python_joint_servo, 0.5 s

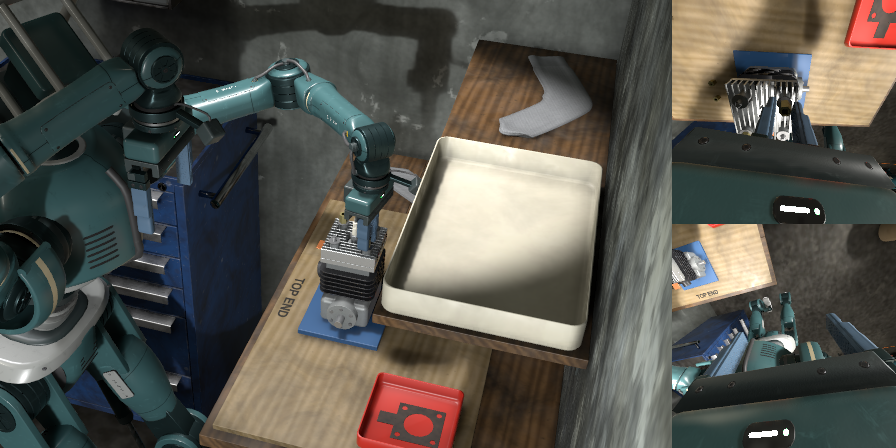R joints 164 32 -117 89 -31 110 -128, 311 -166 527, 0 0 -100, 0 -100 0, 110. L joints 101 44 -92 90 -82 95 -143, 504 224 221, 0 0 -100, -18 -98 0, 22. Torso joints 420. Base. Camera 798 -1071 1240, -21 77 -60, 96 29 3
right.servo_j([2.861, 0.557, -2.044, 1.545, -0.535, 1.925, -2.229])
right.gripper.move(0.110)
left.servo_j([1.762, 0.761, -1.614, 1.572, -1.431, 1.657, -2.504])
left.gripper.move(0.022)
torso.move(0.420)
base.move(0.000, 0.000, 0.000)

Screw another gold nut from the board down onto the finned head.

right.servo_j([2.861, 0.560, -2.045, 1.551, -0.536, 1.922, -2.228])
left.servo_j([1.795, 0.763, -1.664, 1.579, -1.410, 1.623, -1.452])
torso.move(0.422)
